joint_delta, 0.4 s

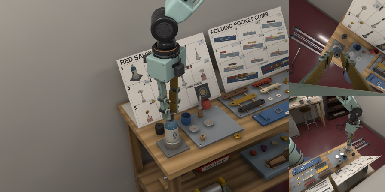R joints 28 37 101 0 42 37, 717 -368 175, 0 0 -100, -91 -42 0, 36. Torso joints 143. Camera 1191 562 994, -31 -75 -58, -89 44 -10

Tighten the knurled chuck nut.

R499500499497501116500
